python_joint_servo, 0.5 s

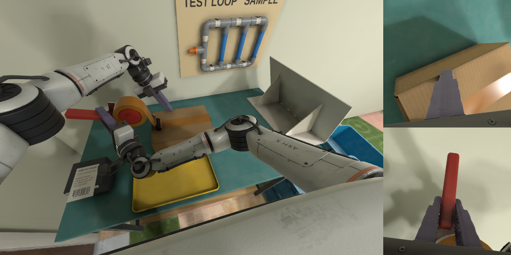R joints 63 -2 -104 84 -46 -65 -144, 540 213 1021, 83 52 19, -2 -32 95, 22. L joints 89 0 -99 32 -61 74 16, 617 -27 928, -2 -41 -91, -19 -89 40, 0. Torso joints 373. Base. Head -14 50. Camera 143 -18 1338, 62 -16 -77, -24 -97 0
right.servo_j([1.097, -0.037, -1.809, 1.469, -0.794, -1.142, -2.516])
right.gripper.move(0.022)
left.servo_j([1.554, -0.009, -1.721, 0.550, -1.069, 1.287, 0.284])
left.gripper.move(0.000)
torso.move(0.373)
base.move(0.000, 0.000, 0.000)
head.move(-0.245, 0.874)

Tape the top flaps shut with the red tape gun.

right.servo_j([1.050, -0.198, -1.815, 1.241, -0.811, -1.096, -2.472])
right.gripper.move(0.000)
left.servo_j([1.541, -0.019, -1.725, 0.534, -1.073, 1.283, 0.274])
